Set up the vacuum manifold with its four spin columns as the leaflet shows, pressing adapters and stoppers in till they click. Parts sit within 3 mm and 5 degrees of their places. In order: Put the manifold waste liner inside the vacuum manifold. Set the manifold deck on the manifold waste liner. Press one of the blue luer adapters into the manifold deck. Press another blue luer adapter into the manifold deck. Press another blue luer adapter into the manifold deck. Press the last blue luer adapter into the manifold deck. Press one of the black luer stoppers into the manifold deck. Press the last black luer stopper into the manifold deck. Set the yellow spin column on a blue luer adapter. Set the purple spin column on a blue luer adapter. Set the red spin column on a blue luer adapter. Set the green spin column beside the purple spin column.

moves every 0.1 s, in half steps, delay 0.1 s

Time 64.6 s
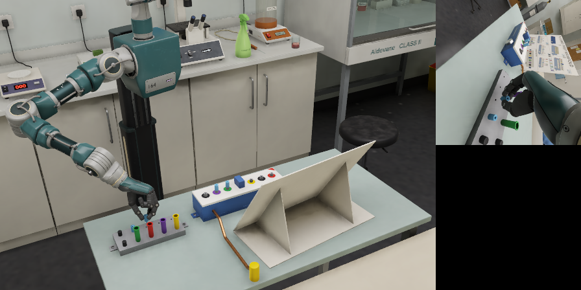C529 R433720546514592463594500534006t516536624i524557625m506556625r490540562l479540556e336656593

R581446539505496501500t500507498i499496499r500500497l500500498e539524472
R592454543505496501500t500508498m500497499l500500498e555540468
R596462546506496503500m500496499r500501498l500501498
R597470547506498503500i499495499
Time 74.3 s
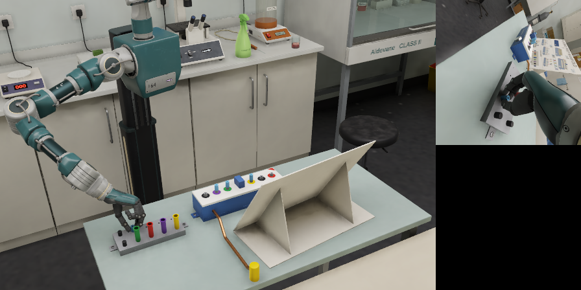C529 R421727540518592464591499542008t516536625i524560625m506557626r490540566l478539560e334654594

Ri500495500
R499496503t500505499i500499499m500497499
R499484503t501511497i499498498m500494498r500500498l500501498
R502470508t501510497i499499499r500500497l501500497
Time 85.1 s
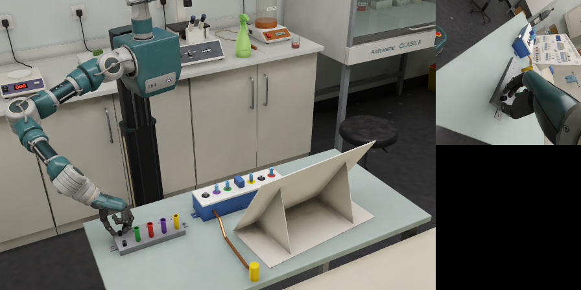C529 R412727535513596474591500542016t515530624i524562625m507561626r490540566l479539559e335655593

Rt500504500i500495500m500494500
Rt500504500i500495500m500494500
Rt500504500i500494500m500494499
Rt500502499i499498499m500498498
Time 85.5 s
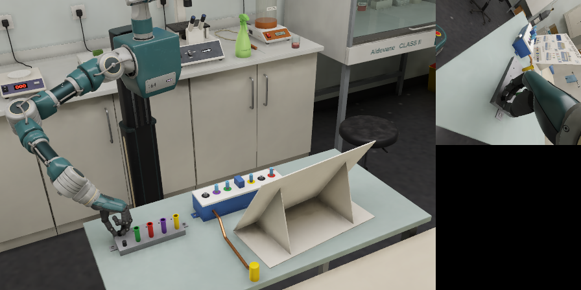C529 R412728535513596474591500542007t515534625i524557626m507555626r490540566l479539559e335655593

R499500503t501507497i499497498m499497497r500500498l500501499
Rt501512496i498496497m499495497r500500497l500500497
R499496503t501509497i499496498m499496498r500500497l501500497
R500482504i499495499r500500497l501500497
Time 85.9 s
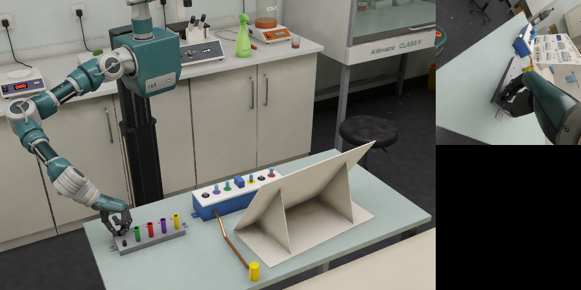C529 R412728535513596474591500542005t515535624i524557625m506554625r490540564l479539557e335655593

R505466504500498500500t500506499i499495499m500497499r500500497
R521452513501492502500t500505499r500500497l500500498
R542446524501484502500r500500497l500500498
R566446533499476503500t500506498l500501498
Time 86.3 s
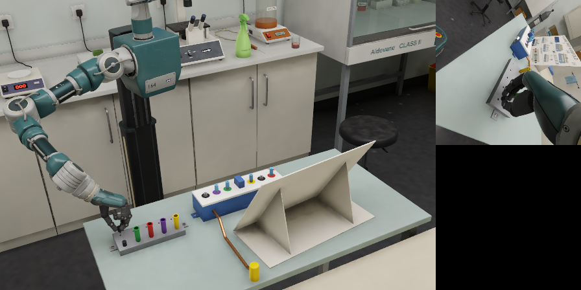C529 R415721537513596475589500546005t515535624i524557626m506553625r490540560l479539554e336653593

R583452542500470504500
R594458547502468503500m500498499r500501498l500501499
R597462547502468503500e562536464
R597468547502468503500
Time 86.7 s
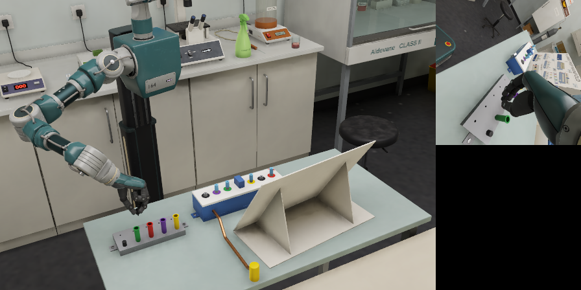C529 R432711545516596478577502563005t515535624i524557626m506553625r490540558l479540552e346661587

R597472547499470503500r500502499l500501499
R598478549501470502500
R599480551501470502500
R601484550502470503500
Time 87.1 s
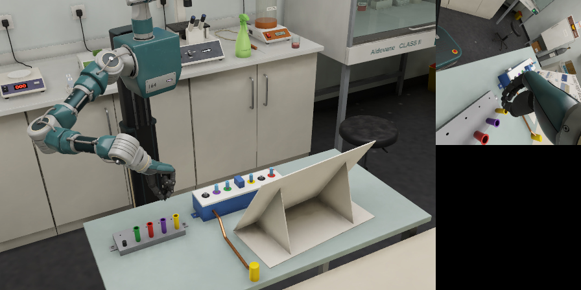C529 R450706554518597482564503577005t515535624i524557626m506554625r490542557l478541552e359666581

R600492548502472503500
R592500546501478502500
R579510540500482500500e576510491
R554518529t500507498i499494498
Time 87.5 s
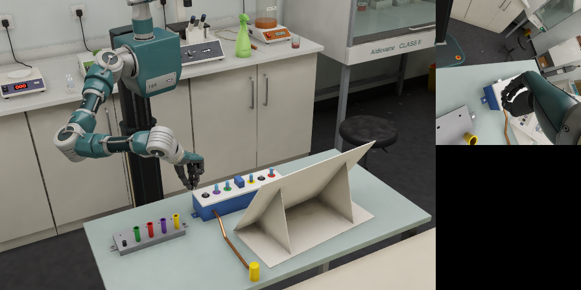C529 R473705565519597487546503589005t515535624i524557626m506554625r490542557l478542551e383671576

R532522519r499501499
R513516511500500500500t500508498m500497499
hold
R501500502
